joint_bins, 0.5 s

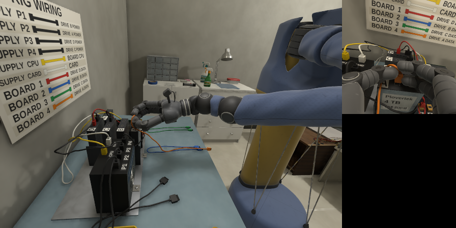R joints 83 9 117 122 -15 -41 5, 285 -988 984, -2 -96 -26, -99 -2 14, 1, tips 0 -13 157, 15 6 158, -15 16 159. Torso joints 684. Base. Camera 787 -902 1231, -91 9 -41, 7 100 7

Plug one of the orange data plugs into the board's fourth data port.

125 128 129 127 127 127 128 0 128 130 127 128 127 128 128 125 127 128 128 128 128
